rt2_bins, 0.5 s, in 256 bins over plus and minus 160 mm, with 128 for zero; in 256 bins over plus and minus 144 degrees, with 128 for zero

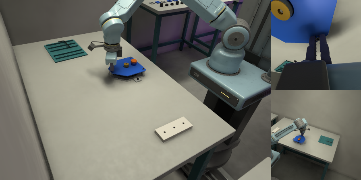R 581 -203 49, 0 0 -100, 50 86 0, 8. Base. Camera 924 501 543, -44 -65 -62, -85 52 6

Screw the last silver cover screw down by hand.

0 126 130 127 128 128 94 255 128 128 128
